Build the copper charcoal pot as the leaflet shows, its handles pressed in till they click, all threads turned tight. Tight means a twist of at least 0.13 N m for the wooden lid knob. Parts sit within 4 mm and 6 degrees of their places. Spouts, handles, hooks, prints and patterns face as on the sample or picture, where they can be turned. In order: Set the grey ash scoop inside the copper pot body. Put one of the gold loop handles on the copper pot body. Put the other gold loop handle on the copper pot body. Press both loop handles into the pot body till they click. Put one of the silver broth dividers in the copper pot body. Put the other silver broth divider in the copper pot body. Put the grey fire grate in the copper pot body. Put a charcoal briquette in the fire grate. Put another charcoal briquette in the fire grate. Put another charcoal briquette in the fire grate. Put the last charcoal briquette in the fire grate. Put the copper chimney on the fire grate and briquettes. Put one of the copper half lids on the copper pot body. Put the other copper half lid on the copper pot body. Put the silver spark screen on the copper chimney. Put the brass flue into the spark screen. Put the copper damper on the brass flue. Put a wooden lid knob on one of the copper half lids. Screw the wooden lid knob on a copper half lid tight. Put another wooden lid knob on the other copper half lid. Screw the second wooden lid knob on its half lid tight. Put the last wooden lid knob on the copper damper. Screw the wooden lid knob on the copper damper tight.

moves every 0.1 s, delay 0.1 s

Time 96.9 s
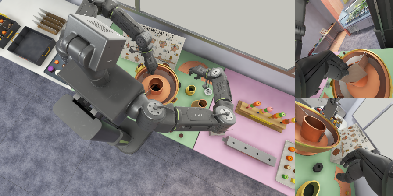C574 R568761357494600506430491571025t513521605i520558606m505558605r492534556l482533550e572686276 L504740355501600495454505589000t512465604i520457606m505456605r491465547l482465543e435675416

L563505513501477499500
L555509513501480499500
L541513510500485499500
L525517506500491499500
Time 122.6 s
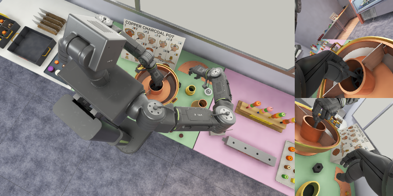C574 R568761358494600506430491571025t513521605i520558606m505558605r492534556l482533550e572686276 L510763345504600498434504575004t513470604i520454605m505453605r492465547l482465543e433706405

R502496491t500498500i500502500m500502500 L499500500t501491497i499504498m500505498r500499500
R505493480500501500500t500493500i500508500m500507500 Lt500497499i500501499m500502499
R510489464501502499500t500487500i500513500m500513500 Lt500501500i500499500m500499500r500501500
R512486451501503499500t500487500i500513500m500513500 L498497499t500501500i500499500r500501500
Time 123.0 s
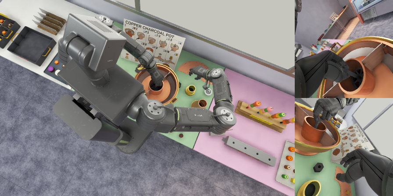C574 R569760356494600506430491571029t513519605i520560606m505560605r492534556l482533550e572686274 L510763345504600498434504575004t513470604i520453605m506453605r492464547l482465543e433706405

R511485441501504499500 L498489499t500502500i500498500m500498500
R507485437501504499500 L498479501500499500500t500502500i500498500m500498500e501489507
R498488435501505499500 L498468506t500506500i500493500m500494500r500500501l500501501e500482511
R490491435501505499500 L498463515499498500500t500508500i500490500m500491500l500501503
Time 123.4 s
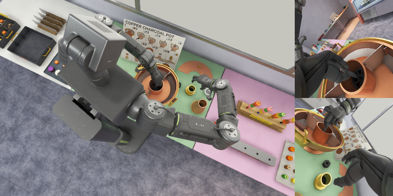C574 R573755336496600508433491574055t513506605i520573606m505573605r492534556l482533550e570678252 L510759345504600498434504575010t513473604i520451605m506450605r492465547l482465543e433703407

R482494435501505499500 L500465533t500506500r500501505
R477497436500504499500 L503472551498497499500r500501504l500501505
R473503438500504499500 L505480566498497499500
R470510441500504499500 L507485572498496499500r500500502
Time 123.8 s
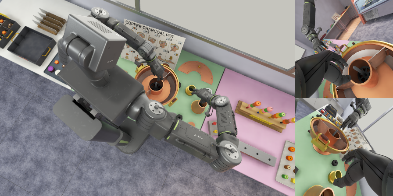C574 R568754314498600510437491578055t513505605i520573606m505573605r492534556l482533550e563669235 L510749356505600497432505573025t513479604i520442605m506442605r492466552l482467547e428695412

R469522448501504499500 L507488573498496499500r500500502
R469533456501504499500 L507489570498496499500l501500501
R472546469501505499500 L505490560r500500502
R476553482501505499500 L504492547499498499500
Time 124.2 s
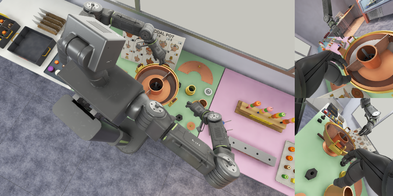C574 R560759299499599511441491580055t513505605i520573606m505573605r492534556l482533550e559665229 L512745377506600495430508571026t513480604i520441605m506441605r492466554l482467549e424692414

R482549492500504499500 L502495529
R487540497
R491531500500501499500
R491526501500501499500
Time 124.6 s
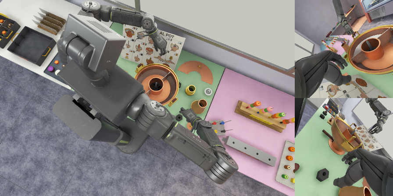C574 R554775295501599512445491583055t513505605i520573606m505573605r492534556l482533550e561672233 L514743390507600494428509569026t513480604i520441605m506441605r492466555l482467550e423691414

R492527501500502499500
R492530501500503499500
R493533502
R495531502501502499500
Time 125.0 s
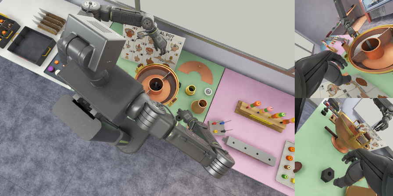C574 R551786295502599512446491584055t513505605i520573606m505573605r492534556l482533550e561682236 L514743390507600494428509569026t513480604i520441605m506441605r492466555l482467550e423691414

R496524502
R497514501
Re496508499
hold
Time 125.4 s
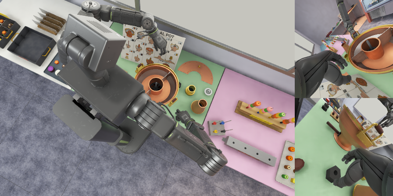C574 R550794296502599512447491584055t513505605i520573606m505573605r492534556l482533550e560688236 L514743390507600494428509569026t513480604i520441605m506441605r492466555l482467550e423691414

hold
hold
hold
R500505500
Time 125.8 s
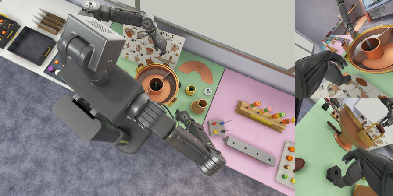C574 R550794296502599512447491584055t513505605i520573606m505573605r492534556l482533550e559689236 L514743390507600494428509569026t513480604i520441605m506441605r492466555l482467550e423690414

R501511500
R501516501499500499500e493518502
R501518501
R500517501
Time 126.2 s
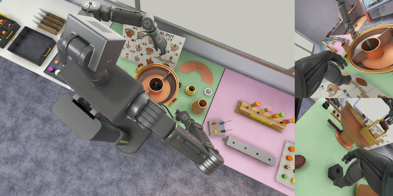C574 R551798296502599512447491584055t513505605i520573606m505573605r492534556l482533550e558691236 L514743390507600494428509569026t513480604i520441605m506441605r492466555l482467550e423691414

R499515501
R499510501
hold
hold
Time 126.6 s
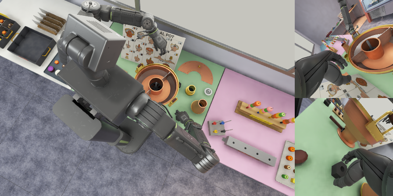C574 R551803297503599511447492585055t513505605i520573606m505573605r492534556l482533550e556697237 L514743390507600494428509569026t513480604i520441605m506441605r492466555l482467550e423690414

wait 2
Rt500504500i500497500m500495500
hold
Rm500495500
Rt500503500i500497500m500495500
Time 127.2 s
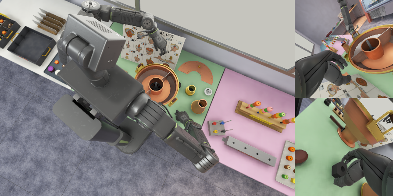C574 R551803297503599511447492585050t513508605i520571606m505570605r492534556l482533550e556697237 L514743390507600494428509569026t513480604i520441605m506441605r492466555l482467550e423691414

Rt500504500i500497500m500495500
Ri500496500m500495500
Rt500504500i500495500m500495500
Rt500499500i500494500m500500499
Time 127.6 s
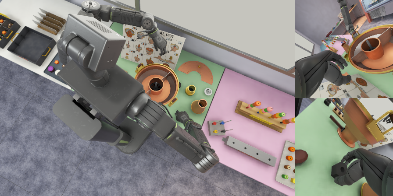C574 R551803297503599511447492585043t513511605i520568606m505565606r492534556l482533550e556697237 L514743390507600494428509569026t513480604i520441605m506441605r492466555l482467550e423691414

Ri500494500
Rt500500499i500498499m500499499
Rt500508499i499497499m500496500r500500499l500500499
Rt501515498i499495499m500493499r500500497l500500498
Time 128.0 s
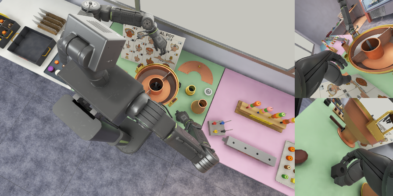C574 R551803297503599511447492585042t513509605i520563606m505564605r492534556l482533550e556697237 L514743390507600494428509569026t513480604i520441605m506441605r492466555l482467550e423691414

Rt501517498i499493499m500492499
Rl501500498
R499494500t501516498i499491499m500491498r500500498l501500498
R499485500r500500498e501491493
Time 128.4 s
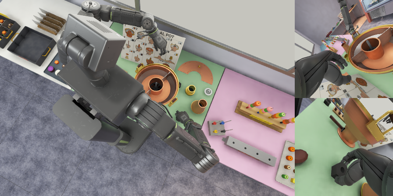C574 R551803297503599511447492585039t513512604i520563605m505563605r492534553l482533548e556697237 L514743390507600494428509569026t513480604i520441605m506441605r492466555l482467550e423691414

R501472501500498500500r500500498l500500498e504481490
R504460503500494500500e508471490
R509449508501489500500i500492498r500500498l500500498
R514442512500484500500
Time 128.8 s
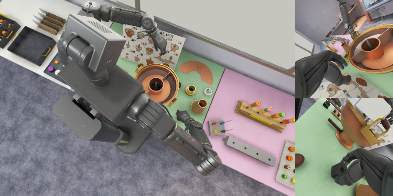C574 R552794297503599511444492583038t513511605i520562606m505562605r492533551l482533546e558689234 L514743389507600494428509569026t513480604i520441605m506441605r492466555l482467550e423691414

R518439516500481500500
R520438519500479500500r500501498l500501499
R517439523500479500500
R511441530500479500500
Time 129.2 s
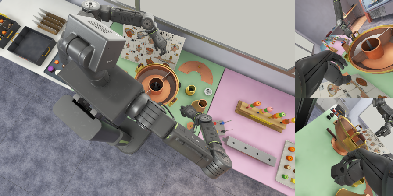C574 R557777302501599512430492571038t513511605i520562605m505562605r492534549l482533545e561680235 L514743390507600494428509569026t513480604i520441605m506441605r492466555l482467550e423691414

R500448538499479501500
R489456546499478500500i499493499r499501499l500501499
R477467551500478500500
R468477554500479500500e510534539
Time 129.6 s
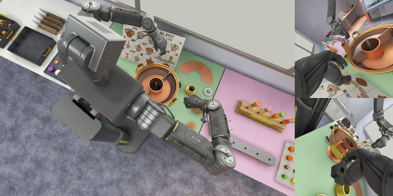C574 R558758315497599511414492550038t513511605i520562605m505562605r492535548l482534543e564681240 L514743389507600494428509569026t513480604i520441605m506441605r492466555l482467550e423691414

R462485555500479500500e510535548
R458491554500479500500e509535556
R455495553500479500500e505534560
R452497551501479500500e502531563
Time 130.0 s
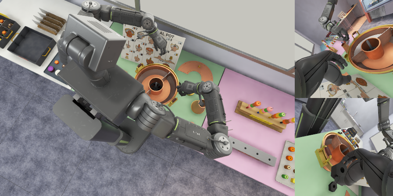C574 R548753331495599510405492530038t513511605i520562605m505562605r491535547l482535543e567690252 L514743390507600494428509569026t513480604i520441605m506441605r492466555l482467550e423691414

R449497548501479500500e502520566
R447496544501479500500e503508568
R444492531500479500500e502500561
R443488513500479500500e502493547
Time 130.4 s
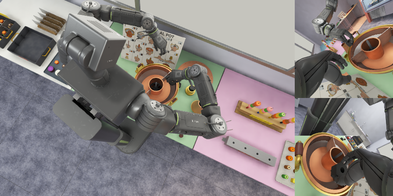C574 R529752349492599509400492504038t513511605i520562605m505562605r491535547l482535543e568698278 L514743390507600494428509569026t513480604i520441605m506441605r492466555l482467550e423691414

R447489494500481500500e502491530
R456493482501483500500e501494516
R469502480500488501500
R482510485500493501500
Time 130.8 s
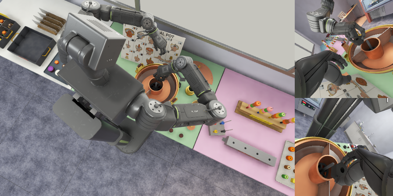C574 R514749349491599507402493484038t513511605i520562605m505562605r491535547l482535543e568695285 L513743390507600494428509569026t513480604i520441605m506441605r492466555l482467550e423690414

R492512492
R497509497500499500500
hold
hold
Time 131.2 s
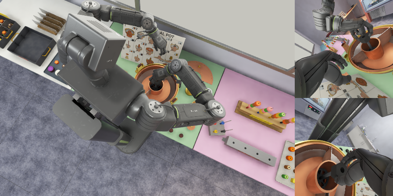C574 R510753345490599506403492478038t513511605i520562605m505562605r491535547l482535543e567697285 L514743390507600494428509569026t513480604i520441605m506441605r492466555l482467550e423691414

hold
hold
hold
R500499499t502517498m499491497r500501499
R500500498
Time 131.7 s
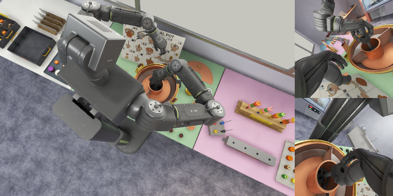C574 R510753345490599506403492478038t513511605i520562606m505562605r491535547l482535543e567697285 L514743390507600494428509569026t513480604i520441605m506441605r492466555l482467550e423690414

hold
hold
R500499499
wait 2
R497500499501497499500
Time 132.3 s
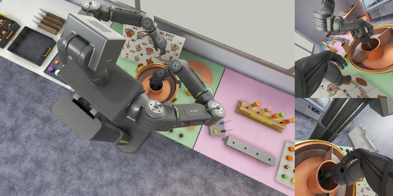C574 R510753345490599507403492478038t514511605i520562606m504562605r491536547l482535543e567697285 L514743390507600494428509569026t513480604i520441605m506441605r492466555l482467550e423690414

R496502498502495499500t500517497
R496506498502495499500
R497509498
R498511498
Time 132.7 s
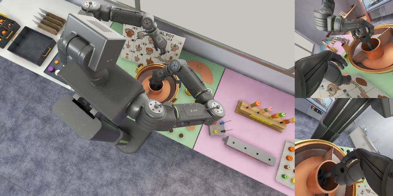C574 R509754345491599508404493474038t514511605i520562606m504562605r491536547l482535543e567698286 L514743390507600494428509569026t513480604i520441605m506441605r492466555l482467550e423690414

R499513499
R499517499
R499521499
R499524499t499516497
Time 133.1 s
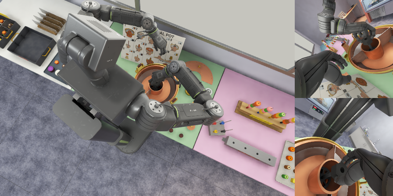C574 R509758345491599508404493473038t514511605i520562606m504562605r491536547l482535543e566700286 L514743390507600494428509569026t513480604i520441605m506441605r492466555l482467550e423690414

R499525499
R499524499
R499521499
R500517499
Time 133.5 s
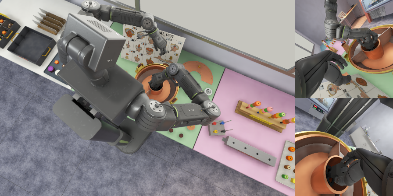C574 R509766345491599508404493473038t512511604i520562606m504562605r491536547l482535543e564703286 L514743390507600494428509569026t513480604i520441605m506441605r492466555l482467550e423690414

R500512499
R500507499
R499503499
hold
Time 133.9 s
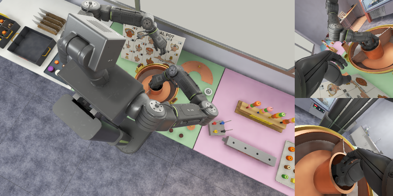C574 R509771345491599508404493473038t512511604i520562606m504562605r491536547l482535543e563705287 L514743390507600494428509569026t513480604i520441605m506441605r492466555l482467550e423690414

hold
hold
Rt501513498i500495499m500494497 L487500500t500504500i500496500m500496500
Rt500504500i500498500m500498500 L474500500500501500500t500509500i500491500m500491500
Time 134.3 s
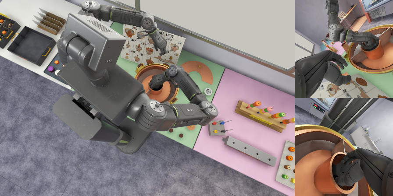C574 R509771345491599508404493473038t512511604i520562605m504561605r491536547l482535543e562705287 L513743390507600494428509569027t513480604i520441605m506441605r492466555l482467550e422690414

Rt500499500i500501500m500501500 L455500501501504500500t500514500i500486500m500486500e461493503
R498496499t500499500i500502500m500502500 L441499501501506499500e450489502
R498489499t500499500i500502500m500502500 L431500501501507499500
R498479499t500499500i500503500m500504500e507489501 L426500500500508499500
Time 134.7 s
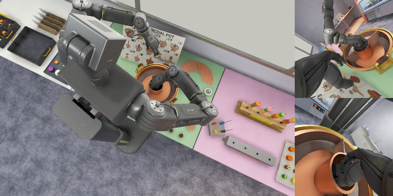C574 R509770345491599508404493473042t512508604i520563606m504562605r491536547l482535543e563705286 L497743390508600495432509573054t513493604i520427605m506427605r492466555l482467550e407688415

R499470499t500497500i500504500m500506500 L425500498500508500500
R500463499t500498500i500505500m500506500r500499501l500500501 L425499496500509500500
R501459500500503500500t500501500i500504500l500499503 L426500493500509500500
R503456500499508500500r500500504 L426500489501509500500
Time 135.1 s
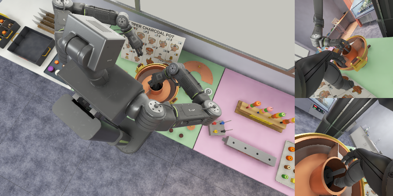C574 R509761345491599508404494473049t512506604i520568606m505568605r491535547l482535543e565701286 L475743390508600495438509578055t513494604i520427605m506427605r492466555l482467550e391684412

R513457501498519500500t500503500r500499503l501498504 L427500485501508500500
R523458502497528501500r500499506l500500503 L427501481501508500500
R534461504497535501500m501500501 L429504478500508500500
R541464504497538501500r500500504l500500501 L431509475500509500500
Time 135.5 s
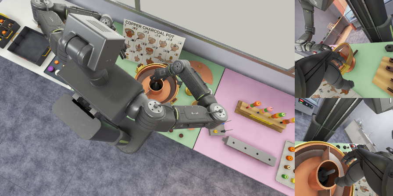C574 R515746346493599508400493500048t513509605i520569606m505569605r492534553l481534548e570693278 L449744384509600496446508584055t513494604i520427605m506427605r492466555l482467550e367673401

R544466505496539502500l500500501 L434516472500509500500
R545467505496540502500e506473465 L437524470500509499500
R545467506497539502500l501500501 L440532469500509499500
R544468506498538502500 L444538469500508499500
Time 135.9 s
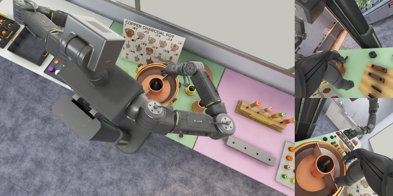C574 R528736348494600506408492538048t513509605i520569606m505569606r492534555l481534549e572687269 L430749376510599495454509588055t513494604i520427605m506427605r492466555l482467550e359666393

R540472505498533502500 L448543469501508500500
R534477504499526502500l500499501 L451546468501508500500
R522485502 L454549468501509500500
R511492501500507500500 L457550468500509499500
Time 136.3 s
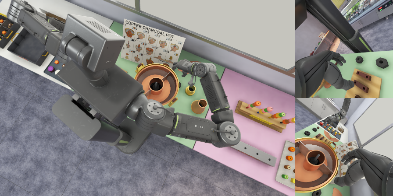C574 R542726350494600506429491570048t513509605i520569606m505569606r492534555l482533550e572679260 L412766365510599495463509593055t513494604i520427605m506427605r492466555l482467550e357666391

R503497500500502500500 L458552469500508499500
L459552470500508499500
L464550473501507500500
L471545477501507500500
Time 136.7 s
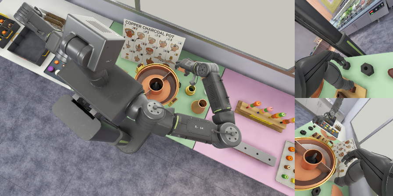C574 R542726350494600506430491571048t513509605i520569606m505569606r492534555l482533550e572679259 L399783355511599494472509596055t513494604i520427605m506427605r492466555l482467550e360675393

L481537483e513531504
L490529490
L497518496
L499509498
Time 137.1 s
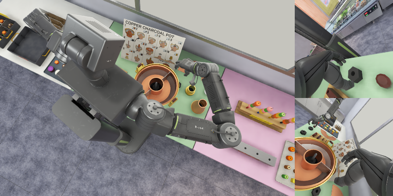C574 R542726350494600506430491571048t513509605i520569606m505569606r492534555l482533550e572679259 L394794351511599494476509597055t513494604i520427605m506427605r492466555l482467550e363684394

hold
hold
hold
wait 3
L501500499
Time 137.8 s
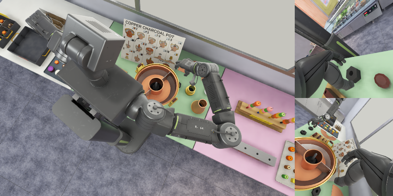C574 R542726350494600506430491571048t513509605i520569606m505569606r492534555l482533550e572679259 L394795351511599494476509597055t513494604i520427605m506427605r492466555l482467550e364685394

hold
hold
hold
L501505498
L501511498
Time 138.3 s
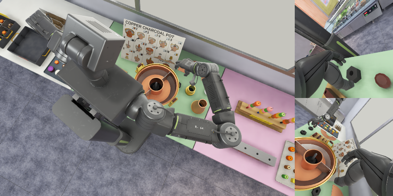C574 R542726350494600506430491571048t513509605i520569606m505569606r492534555l482533550e572679259 L394795351511599494476509597055t513494604i520427605m506427605r492466555l482467550e364685394

L501516497
L501517497
L501517498
L501515498
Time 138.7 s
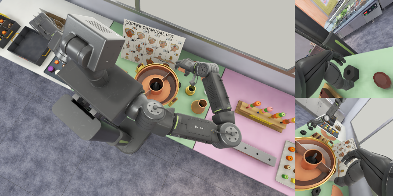C574 R542726350494600506430491571048t513509605i520569606m505569606r492534555l482533550e572679259 L395800350511599494476509597055t513494604i520427605m506427605r492466555l482467550e366690394

hold
L500505499
hold
hold
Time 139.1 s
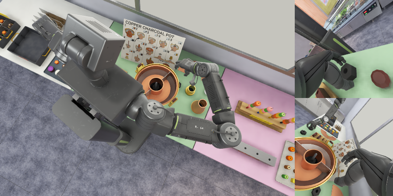C574 R542726350494600506430491571048t513509605i520569606m505569606r492534555l482533550e572679259 L395803350511599494476509597055t513494604i520427605m506427605r492466555l482467550e367693393

hold
Lt500496500i499504500m500503500
Lt500494500i499506500m500505500
Lt500494500i500506500
Lt500495500i500505500m500505500
Lt500496500i500505500m500505500
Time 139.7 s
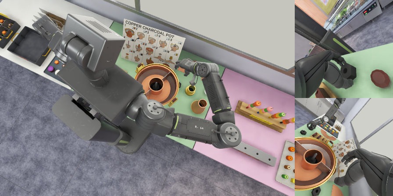C574 R542726350494600506430491571048t513509605i520569606m505569606r492534555l482533550e572679259 L395803350511599494476509597046t513490604i520432605m506431605r492466555l482467550e367693393

Lt500496500i500505500m500505500
Lt500501500i500499500m500505500
Lt500496500i500501500m500501500
Lt501490499i500504500m500502499r500500499l500500499
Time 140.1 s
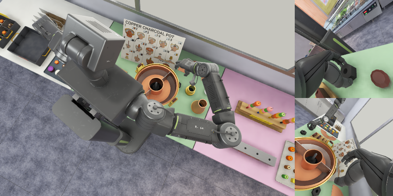C574 R542726350494600506430491571048t513509605i520569606m505569606r492534555l482533550e572679259 L395803350511599494476509597041t513489604i520435605m506436605r492466555l482467550e367693393

Lt501483497i499507499m500505498r500500497l500500498
L500498499i499507499
L500490499t501485498i499509499m499508499l500500498
L501479500r500500498l501500498
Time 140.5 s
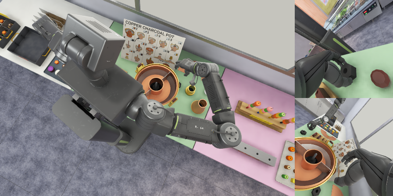C574 R542726350494600506430491571048t513509605i520569606m505569606r492534555l482533550e572679259 L395803350511599494476509597039t513486604i520435605m506435605r492466552l482467548e367692393

L506466504500499500500r500500498
L512456509500497500500r500500498l500500498
L522451517500496500500
L530449523500494500500t501484497m500507498r500500498l500500498
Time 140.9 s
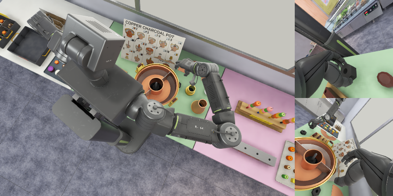C574 R542726350494600506430491571048t513509605i520569606m505569606r492534555l482533550e572679259 L397792352511599494474509596038t513487605i520436605m505436605r492467550l482467546e363682394

L537449528500494500500
L539449529500493500500
L541450530500493499500r499499499l500499499
L541451530500493499500
